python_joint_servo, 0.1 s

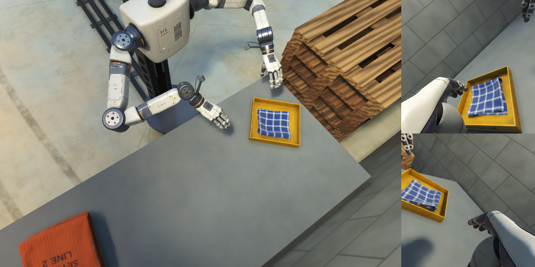R joints 65 46 -69 122 34 -69 57, 558 -99 969, 27 9 -96, 91 31 29, 96, tips 15 -12 123, 21 105 125, 4 106 125, -13 107 122, -27 101 104. L joints 47 66 -46 116 57 -48 23, 574 252 969, 28 -12 -95, -86 40 -31, 96, tips 15 12 123, 21 -105 124, 4 -106 125, -12 -107 122, -28 -104 102. Torso joints 664. Base. Camera 878 -531 2006, -28 29 -91, 68 73 2
right.servo_j([1.138, 0.804, -1.196, 2.135, 0.590, -1.202, 0.988])
right.gripper.move(0.096)
right.move_thumb(0.015, -0.012, 0.123)
right.move_index(0.021, 0.105, 0.125)
right.move_middle(0.004, 0.106, 0.125)
right.move_ring(-0.013, 0.107, 0.122)
right.move_little(-0.027, 0.101, 0.104)
left.servo_j([0.819, 1.157, -0.806, 2.027, 1.000, -0.836, 0.405])
left.gripper.move(0.096)
left.move_thumb(0.015, 0.012, 0.123)
left.move_index(0.021, -0.105, 0.124)
left.move_middle(0.004, -0.106, 0.125)
left.move_ring(-0.012, -0.107, 0.122)
left.move_little(-0.028, -0.104, 0.102)
torso.move(0.664)
base.move(0.000, 0.000, 0.000)

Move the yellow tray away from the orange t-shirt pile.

right.servo_j([1.111, 0.867, -1.180, 2.205, 0.559, -1.217, 1.028])
right.move_thumb(0.015, -0.012, 0.124)
right.move_index(0.021, 0.106, 0.124)
right.move_middle(0.004, 0.106, 0.126)
right.move_ring(-0.013, 0.107, 0.121)
right.move_little(-0.028, 0.104, 0.102)
left.servo_j([0.770, 1.173, -0.784, 2.117, 0.866, -0.852, 0.570])
left.move_index(0.021, -0.106, 0.124)
left.move_middle(0.004, -0.106, 0.126)
left.move_little(-0.028, -0.105, 0.102)
